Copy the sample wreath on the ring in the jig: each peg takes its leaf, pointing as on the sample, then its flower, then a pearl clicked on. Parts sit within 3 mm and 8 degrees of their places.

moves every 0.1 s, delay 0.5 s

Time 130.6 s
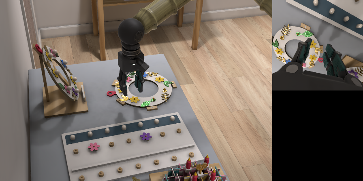C538 R497719527500600500409500460047e593630596

R468504439500490501500
R472508448500491501500
R478512459499493501500
R486516475499496501500
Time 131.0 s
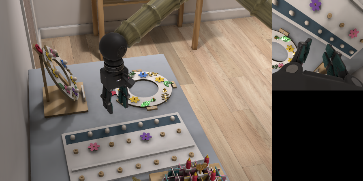C538 R484718502501600501416501446047e575629578

R493518488500498501500
R497516497
R500513500
R501508500
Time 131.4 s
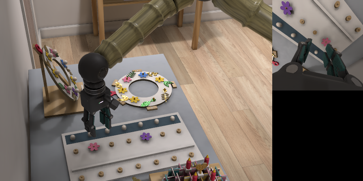C538 R472721477500600501424501435047e559632556

R501504500
R500501500
hold
hold
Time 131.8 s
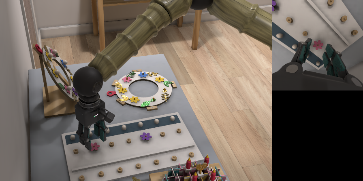C538 R469728472500600501426501433047e553637550

R500503499500501500500
R500506499
R500508499500501500500
R500507499
R501505499
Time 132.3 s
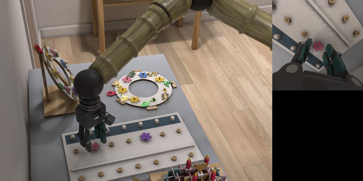C538 R469730472500600501426500433047e553638550

R501504500
hold
R500501500
R500500500500500500485
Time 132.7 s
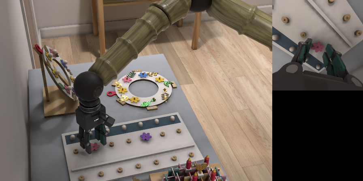C538 R469732472500600501425500434047e552639550

hold
hold
hold
hold
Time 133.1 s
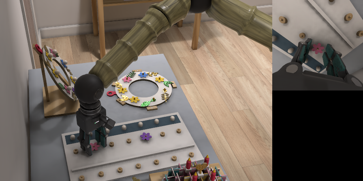C538 R469734472500600501425500434047e552640550

R500500499500500500495
hold
hold
hold
R500497500
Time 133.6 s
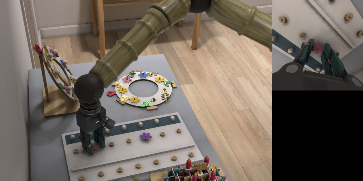C538 R469734472500600501425500434035e552640550

R500493500
R500484500
R501477500
R503472503
R508472509500498500500
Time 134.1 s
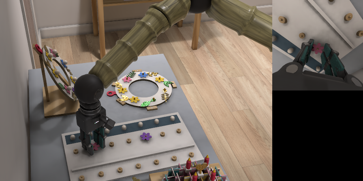C538 R469734472500600501425500434035e552640549

R517479521500496499500e517485521
R526487532500493499500
R535494543500491500500
R541498550500490500500
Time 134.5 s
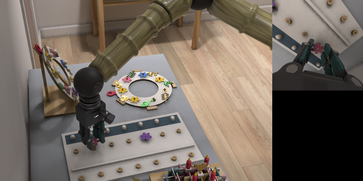C538 R469726472499600501425500434035e553637550

R544499554500489499500
R544499554500489498500
R544500553500488499500
R544500553501488499500
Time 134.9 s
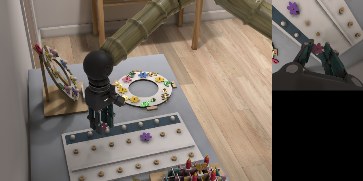C538 R478718483499600501430500428035e561631559

R544501553501489499500
R542504551501490499500
R535509542500491499500
R527515533501493499500
